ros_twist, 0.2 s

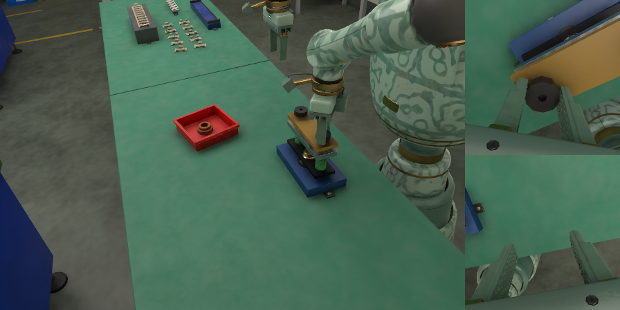R 338 -289 231, 1 0 -100, -3 -100 0, 59. L 374 45 156, 0 0 -100, -68 -73 0, 34. Base. Camera 774 669 687, -21 -75 -62, -94 33 -8

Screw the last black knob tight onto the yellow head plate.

right_twist: {linear: {x: 0.000, y: 0.000, z: 0.000}, angular: {x: 0.00, y: 0.00, z: 0.00}}
right_gripper: {position: 0.059}
left_twist: {linear: {x: -0.002, y: 0.000, z: -0.005}, angular: {x: 0.00, y: 0.00, z: 2.07}}
left_gripper: {position: 0.044}
cmd_vel: {linear: {x: 0.000, y: 0.000}, angular: {z: 0.00}}
